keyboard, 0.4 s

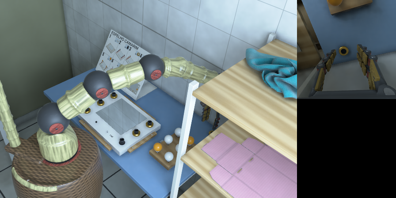R 390 1203 1199, 0 100 0, -52 0 85, 64. Base. Camera 1307, 3 66 75, 100 -5 0

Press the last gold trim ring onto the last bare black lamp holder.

> d28 f25 w2 e7
